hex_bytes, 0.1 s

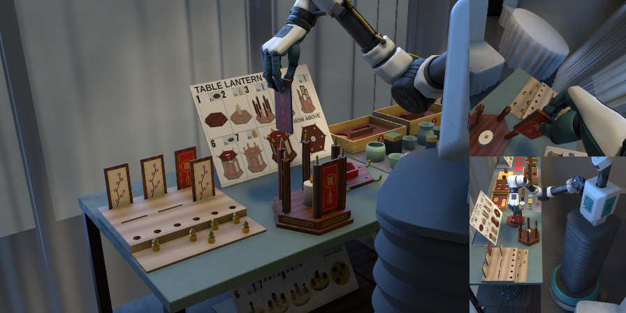R 95 296 1223, -3 100 -3, -84 -4 -54, 2, tips 15 38 124, 24 55 126, 6 55 126, -10 41 61, -22 41 55. Base. Camera 611, -2 36 93, 100 5 0

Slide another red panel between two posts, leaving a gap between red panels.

8517817F37F6812724FFF800800800800800800800800800800800800800800800800800800
